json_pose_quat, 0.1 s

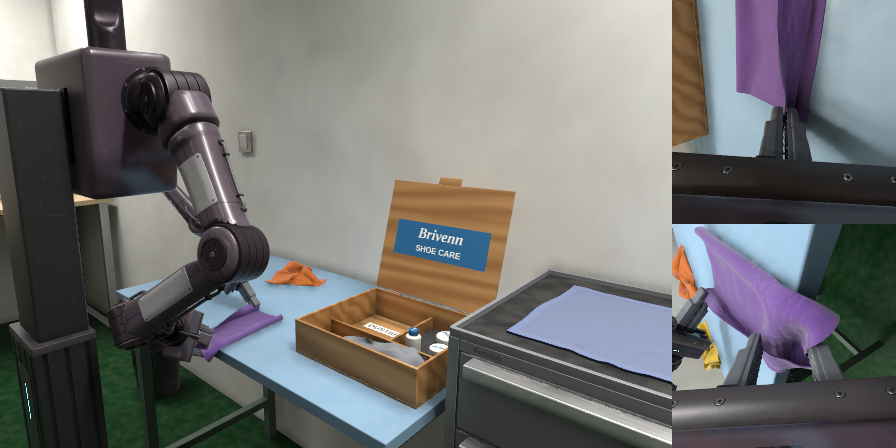R 186 -70 5, 74 34 -58, -52 -25 -82, 42. L 387 3 26, 8 -72 -69, -7 69 -72, 2. Base. Camera -363 -1035 523, 71 68 -21, 69 -72 0
{"right": {"position": [0.186, -0.070, 0.005], "rotation": [0.387, -0.749, 0.477, -0.248], "gripper": 0.042}, "left": {"position": [0.387, 0.003, 0.026], "rotation": [0.022, -0.050, 0.919, -0.391], "gripper": 0.002}, "base": [0.000, 0.000, 0.000]}

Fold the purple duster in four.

{"right": {"position": [0.177, -0.070, 0.009], "rotation": [0.390, -0.748, 0.476, -0.249], "gripper": 0.034}, "left": {"rotation": [0.022, -0.050, 0.918, -0.392], "gripper": 0.000}}
